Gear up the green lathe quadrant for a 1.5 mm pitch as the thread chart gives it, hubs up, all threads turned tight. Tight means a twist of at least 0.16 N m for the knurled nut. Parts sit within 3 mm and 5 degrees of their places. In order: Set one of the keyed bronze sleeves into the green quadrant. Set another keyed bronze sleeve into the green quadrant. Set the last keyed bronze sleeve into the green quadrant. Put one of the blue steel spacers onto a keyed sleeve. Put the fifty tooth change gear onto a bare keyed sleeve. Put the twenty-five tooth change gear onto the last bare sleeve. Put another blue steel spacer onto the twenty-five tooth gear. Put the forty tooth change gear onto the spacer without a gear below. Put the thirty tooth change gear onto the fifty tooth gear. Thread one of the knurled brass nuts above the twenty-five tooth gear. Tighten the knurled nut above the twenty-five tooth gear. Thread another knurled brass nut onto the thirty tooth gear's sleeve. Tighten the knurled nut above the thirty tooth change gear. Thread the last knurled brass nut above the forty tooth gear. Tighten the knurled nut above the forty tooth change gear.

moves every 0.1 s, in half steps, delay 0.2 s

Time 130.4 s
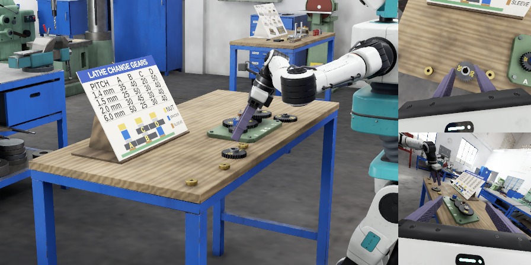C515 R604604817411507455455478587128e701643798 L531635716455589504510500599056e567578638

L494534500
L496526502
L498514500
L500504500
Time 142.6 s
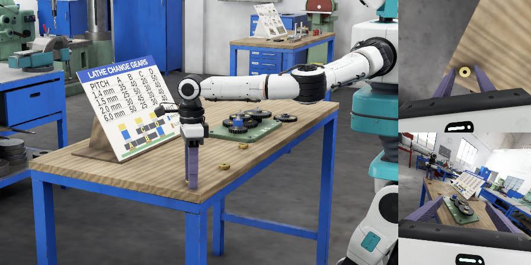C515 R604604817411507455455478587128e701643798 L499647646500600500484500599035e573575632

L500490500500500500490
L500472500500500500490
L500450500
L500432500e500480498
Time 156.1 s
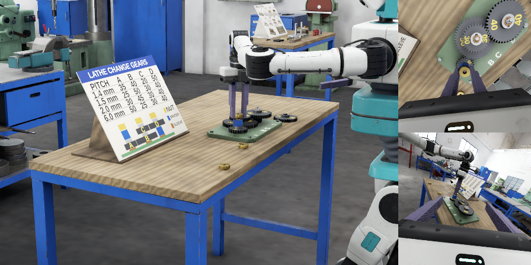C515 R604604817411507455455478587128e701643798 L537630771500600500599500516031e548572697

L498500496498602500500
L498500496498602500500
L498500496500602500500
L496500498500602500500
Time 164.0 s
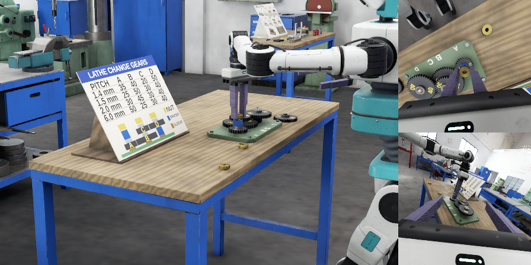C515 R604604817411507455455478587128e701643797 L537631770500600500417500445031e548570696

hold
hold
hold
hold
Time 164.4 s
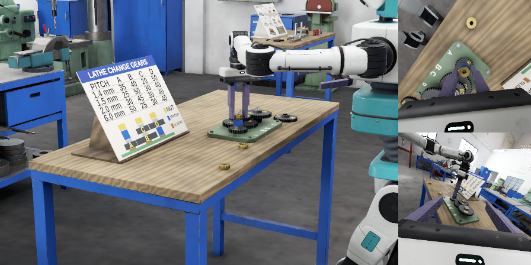C515 R604604817411507455455478587128e701643797 L536631770500600500408500462039e548570696

hold
L500500500500458500500
L500500500500414500500
L500500500500398500500
L500502500500398500500
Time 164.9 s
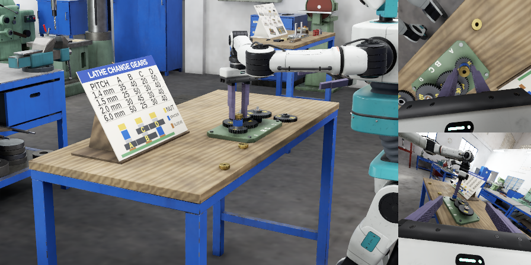C515 R604604817411507455455478587128e701643797 L537631770500600500424500435039e548570696

L500502500500398500500
L500500502500398500500
L500498502500398500500
L500500500500398500500
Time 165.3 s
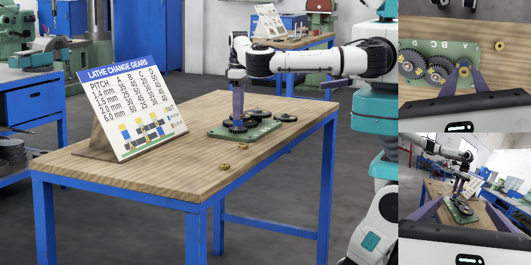C515 R604604817411507455455478587128e701643797 L537631770500600500491500400039e548571697

L500500500500396500500
L500500500500396500500
L500500500500398500500
L500500500500398500500
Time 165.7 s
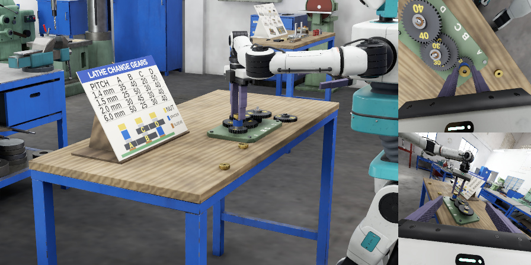C515 R604604817411507455455478587128e701643797 L537631771500600500564500423039e548572697

L500500500500398500500
L500500500500398500500
L500500500500398500500
L500500500500398500500e500498496
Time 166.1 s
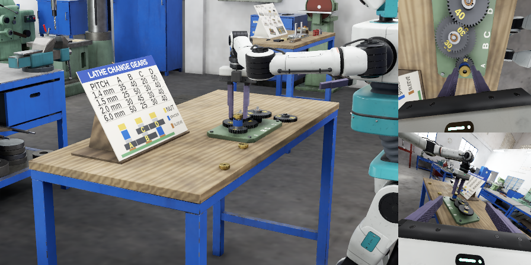C515 R604604817411507455455478587128e701643797 L537631771500600500600500490039e548572697

L500500500500398500500
L500500498500398500500
L500502500500398500500
L500500500500398502500
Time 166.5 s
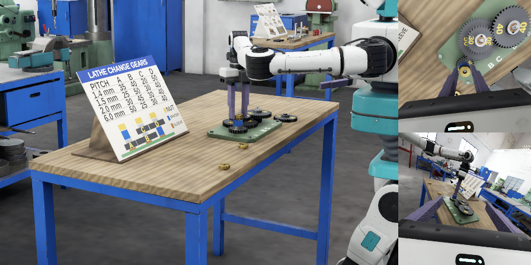C515 R604604817411507455455478587128e701642797 L537631770500600500578499563039e548573697

L500498500500398500500
L500498500500396500500
L500500500500396500500
L500502500500398500500
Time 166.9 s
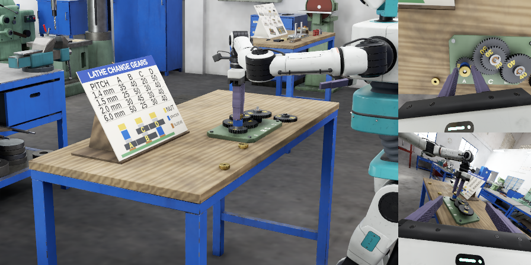C515 R604604817411507455455478587128e701642797 L536631770500600500511500599039e548574697

L500502500500398500500
L500500500500404500481
L500498500500440500500
L500500500500476500500
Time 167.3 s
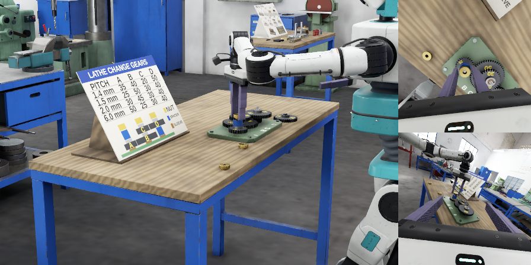C515 R604604817411507455455478587128e701642797 L537631770500600500439499579039e549575697

hold
hold
hold
hold
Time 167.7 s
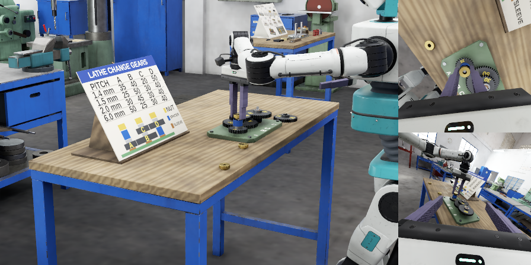C515 R604604817411507455455478587128e701642797 L537631770500600500431499573031e549575697

hold
L500500500498544500500
L500500500498586500500
L500500500500602500500
L500500500500602498500
L500500500500602500500
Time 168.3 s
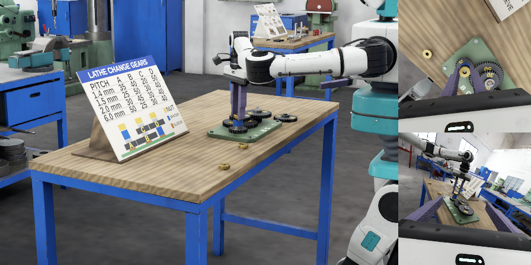C515 R604604817411507455455478587128e701642797 L536631771500600500466500594031e548574697

L500500498500602500500
L500500498500602500500
L500500498500602500500
L500500498498604500500
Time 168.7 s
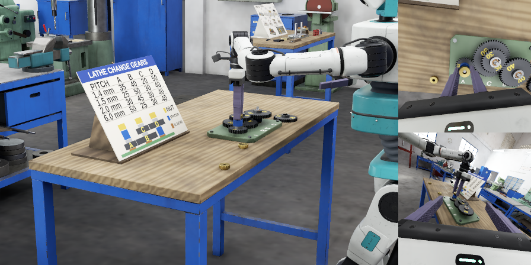C515 R604604817411507455455478587128e701642797 L536631771500600500542500591031e548573697

L500500498500604500500
L500500498500602500500
L500500496500602500500
L498500496500602500500
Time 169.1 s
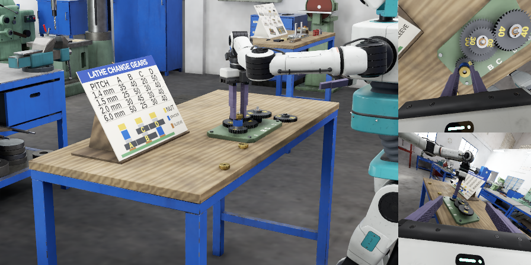C515 R604604817411507455455478587128e701642797 L537631771500600501594500534031e548572697

L498500496498602500500
L498500496498602502500
L498500498500602502500
L498500498500602500500
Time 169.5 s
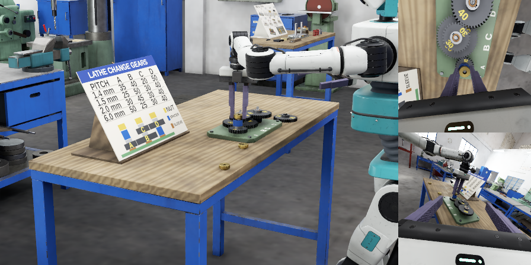C515 R604604817411507455455478587128e701642797 L537631771500600500587500450031e548572697

L496500498500602500500
L496500498500602502500
L496500498500602502500
L496500498500602500500
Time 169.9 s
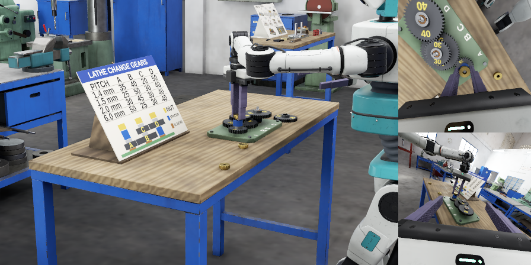C515 R604604817411507455455478587128e701642797 L537631771501600500536500407031e548571697

L496500498500602500500
L496500500500602502500
L496500500500602502500
L496500500500602500500
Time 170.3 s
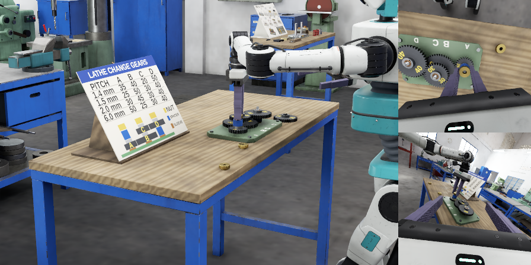C515 R604604817411507455455478587128e701642797 L537631770500600500460500408031e548570697

L496500500500596500510
L498500500502562500508
L498500500502524500500
hold
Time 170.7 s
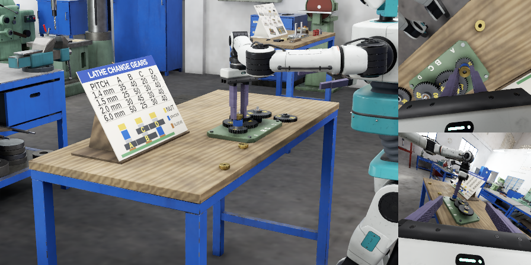C515 R604604817411507455455478587128e701642797 L537631770500600500410500457031e548570696

L500500502500500500500
hold
L500500500
hold
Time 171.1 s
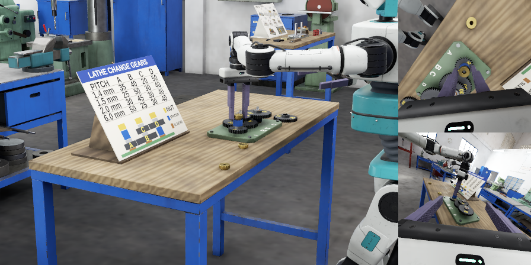C515 R604604817411507455455478587128e701642797 L537631771500600500407500462039e548570697

hold
hold
L500500500500456500500
L500500500500410500500
L500500500500394500500
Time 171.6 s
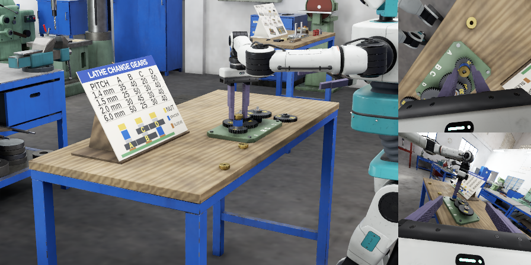C515 R604604817411507455455478587128e701642797 L537631770500600500413500450039e548570696

L500500500500392500500
L500500500500392500500
L500500500500392500500
L500500500500392500500
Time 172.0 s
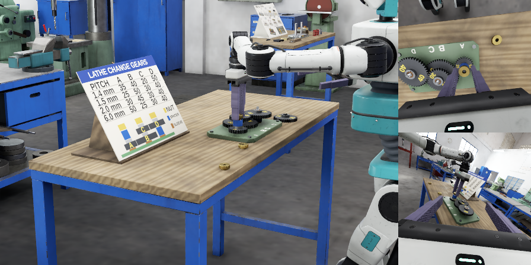C515 R604604817411507455455478587128e701642797 L537631770500600500477500403039e548571696

L500500502500392500500
L500500502500394500500
L500500500500394500500
L500500498500392500500
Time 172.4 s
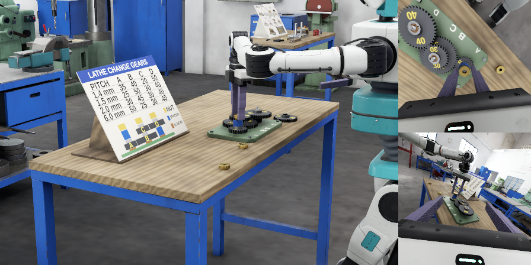C515 R604604817411507455455478587128e701642797 L537631771500600500555500416039e548571697

L500500500500392500500
L500500500500392500500
L500500500500392500500
L500500500500394500500
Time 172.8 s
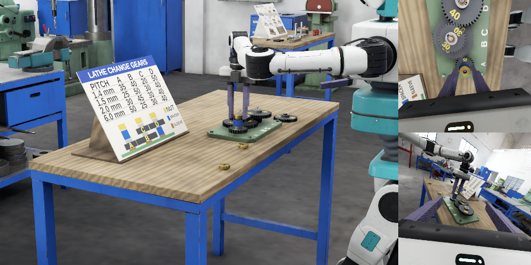C515 R604604817411507455455478587128e701642797 L537631771500600500600500493039e548572697

L500500500500394500500
L500500500500392502500e500498498
Re500506504 L500500500500392502500
L500500500500392500500
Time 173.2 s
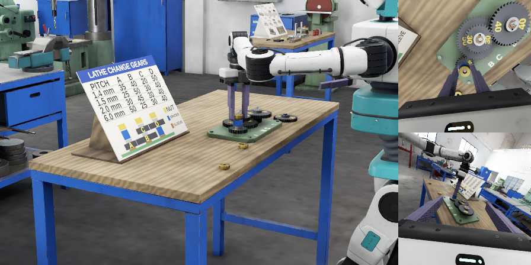C515 R604604817411507455455478587128e701642797 L537631770500600500580500560039e548573697

L500500500500392500500e500502500
L500498500500394500500
L500500500500394500500
L500500500500392500500
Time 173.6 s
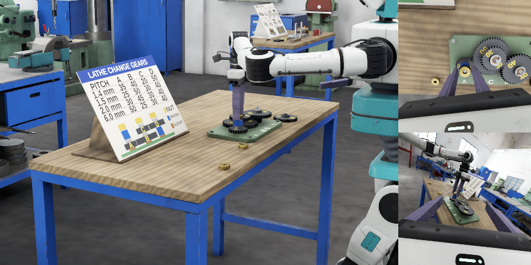C515 R604604817411507455455478587128e701643798 L537631770500600500511500599039e548574697

L500500500500392500500
L500500500500392500500
L500502500500400500481
L500500500500436500500
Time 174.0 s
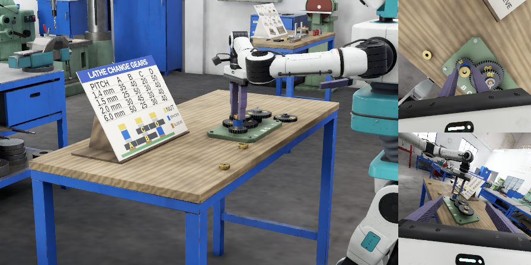C515 R604604817411507455455478587128e701643798 L536631770500600500435500576039e548575697

L500500500500476500500
hold
hold
hold
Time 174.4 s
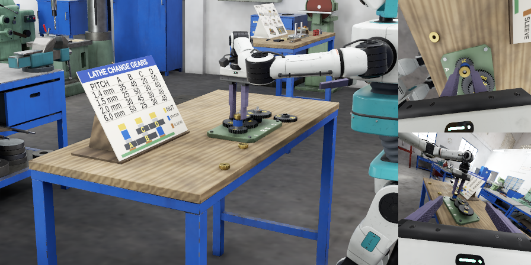C515 R604604817411507455455478587128e701643798 L537631770500600500416500554031e549575697

L500500500500500500500
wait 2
L500500500500544500500
L500500500500588500500
L500500500500602500500
L500500500500602500500
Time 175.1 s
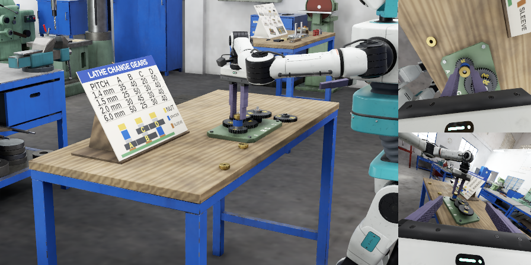C515 R604604817411507455455478587128e701643798 L537631770500600500446500584031e548575697

L500500500500604500500
L500500500500604500500
L500500500500604500500
L500500498500604500500
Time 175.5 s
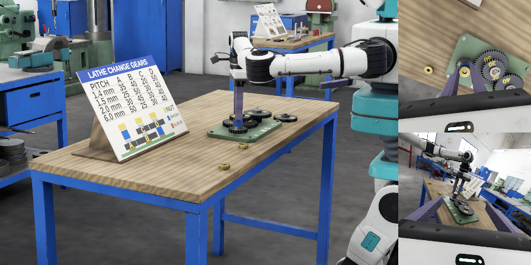C515 R604604817411507455455478587128e701643798 L536631771500600500511500599031e548574697

L500500498500604500500
L500500498500604500500
L500500498500604500500
L500500498500604500500
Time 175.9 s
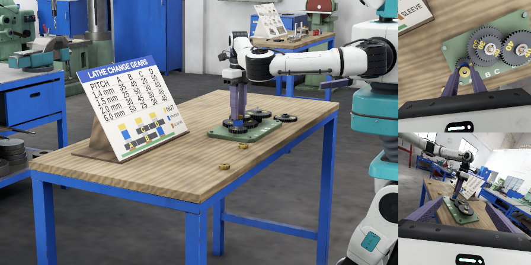C515 R604604817411507455455478587128e701643798 L537631771500600500578500562031e548573697

L500500498500604500500
L498500496500604500500
L498500496500604500500
L498500496500604500500
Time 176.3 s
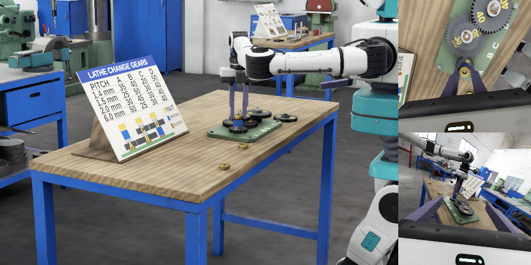C515 R604604817411507455455478587128e701643798 L537631771500600500599500488031e548572697

L498500498500604500500
L498500498500604502500
L496500498500604502500
L496500498500604500500
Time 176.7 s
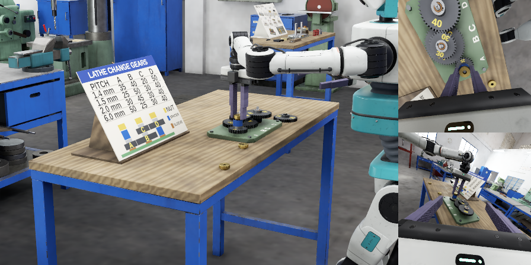C515 R604604817411507455455478587128e701643798 L537631771500600500561500421031e548571697

L496500498500604500500
L496500498500604500500
L496500498500606502500
L498500500500604500500
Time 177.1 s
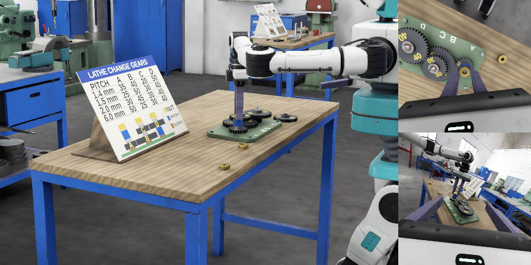C515 R604604817411507455455478587128e701643798 L537631771501600500487500401032e548571697

L500500498500586500500
L500500498500566500500
L500500498500548500500
L500500498500532500500
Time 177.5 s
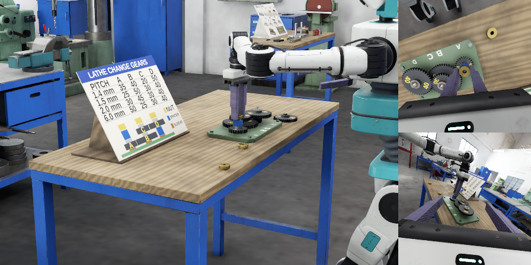C515 R604604817411507455455478587128e701643798 L537631771500600500431500428032e548570696

L498500498500518500500
hold
hold
hold
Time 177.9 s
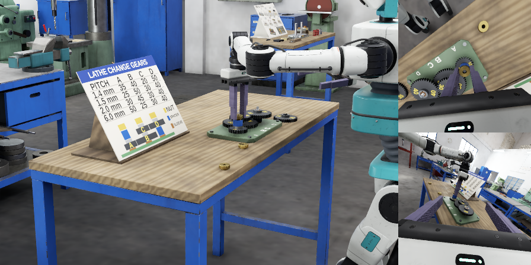C515 R604604817411507455455478587128e701643798 L537631771500600500421501439031e548570696

L498500498498502502525
hold
hold
L500500500500500500500
L502498500
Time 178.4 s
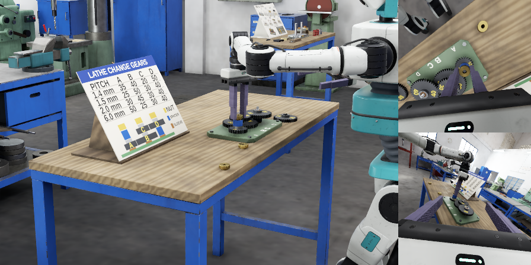C515 R604604817411507455455478587128e701643798 L536631770500600500421500439052e548570697

L502488500
L500474500
L500460502
L500454502
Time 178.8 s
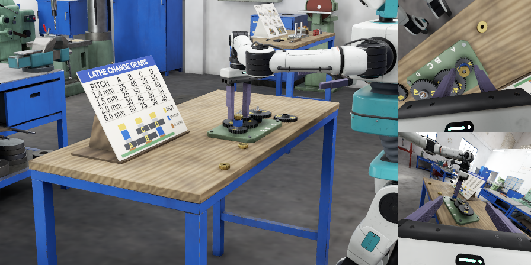C515 R604604817411507455455478587128e701643798 L537629770500600500421500439056e548569697

L500460500
L500472500500496500500
L500486500500480500500
L500496500500458500500
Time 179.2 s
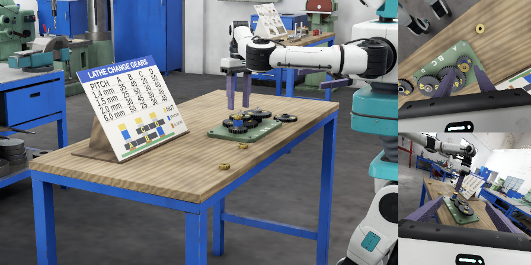C515 R604604817411507455455478587128e701643798 L537621770500600500421500439056e548565697

L500500500500430500500
L500500500500410500500
L500500500500402500500
L500500500500404500500
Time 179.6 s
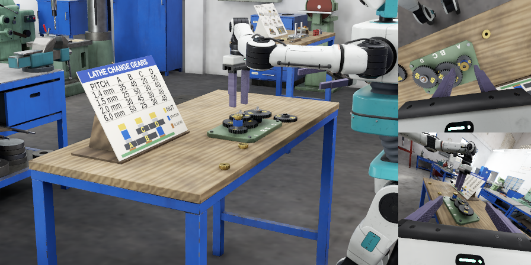C515 R604604817411507455455478587128e701643798 L537619770500600500451500413056e548565697

L500500500500424500500
L498500498500448500500
L497502480500466500500
L493502457500476500500
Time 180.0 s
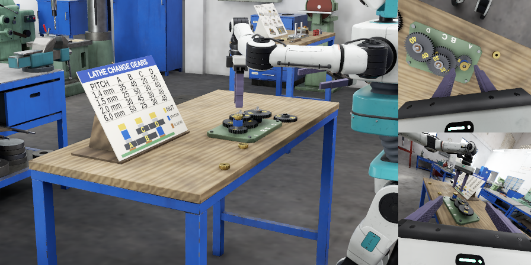C515 R604604817411507455455478587128e701643798 L537619770500600500512500401056e548565697

L488502431502474500500
L486502409500468500500e502500410
L484504399500464498500e508496402
L484502399500462498500e514502405
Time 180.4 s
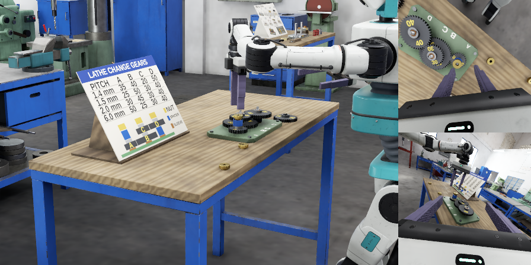C515 R604604817411507455455478587128e701643798 L535620759499600500534501406056e548566683

L484502397498462500500
L484504395498462500500
L484504397500462498500
L484502397500462498500
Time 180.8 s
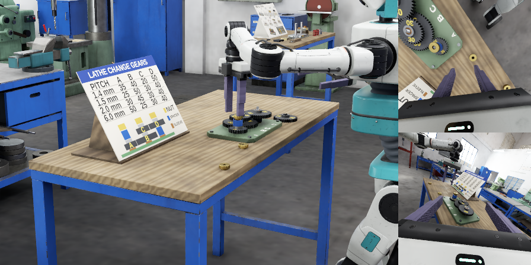C515 R604604817411507455455478586128e701643798 L531620736499600500559501420056e552566662

L484502397498462500500
L484504397498462500500
L484504397498462500500
L484504397498462498500
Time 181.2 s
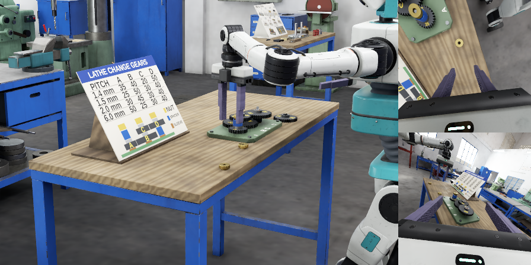C515 R604604817411507455455478587128e701643798 L527621711500600501582501443056e561567644

L484510399500464500500
L484520403500464500500
L489540423498472500500
L493556451498482500500
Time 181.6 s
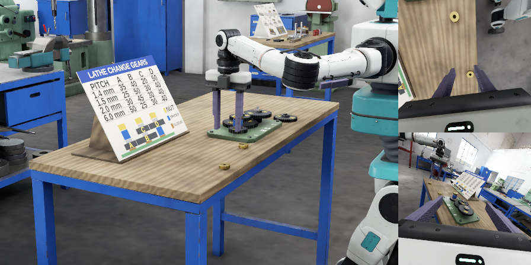C515 R604604817411507455455478587128e701643798 L524623691500600501594501465056e572568632

L495554476
L498542492500498500500
L500524500
L500508500
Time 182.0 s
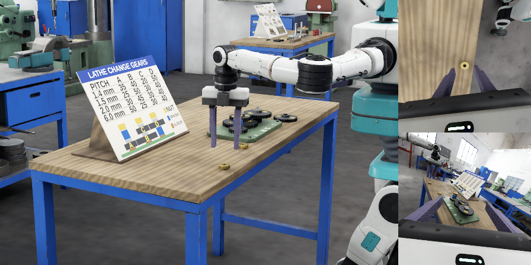C515 R604604817411507455455478587128e701643798 L523634682500600500597500477056e576569629

hold
hold
L498518500
L498534500
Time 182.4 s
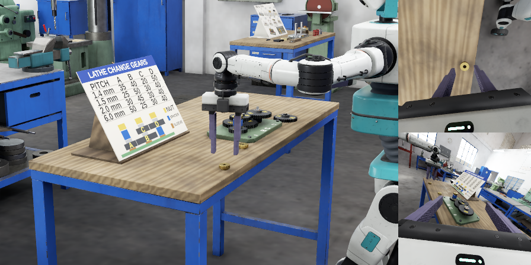C515 R604604817411507455455478587128e701643798 L523636681500600500597500477056e576569629

L500540500
L500536500
L500532500
L500526500
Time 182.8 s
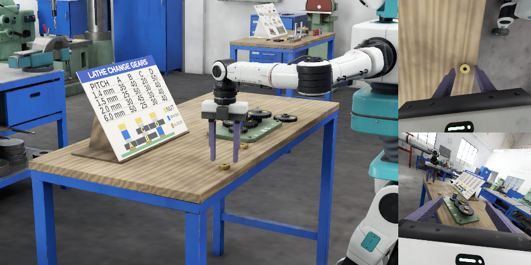C515 R604604817411507455455478587128e701643798 L522644681500600500597500477056e576570629

L500516498
hold
hold
L500498500500500500460
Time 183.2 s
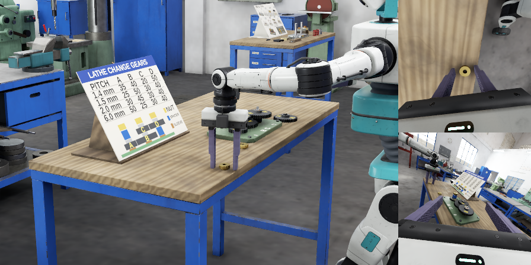C515 R604604817411507455455478587128e701643798 L522647681500600500597500477056e575571629

L500498502500500500460
L500500502500500500460
L500500500500500500460
L500500500500500500467
hold
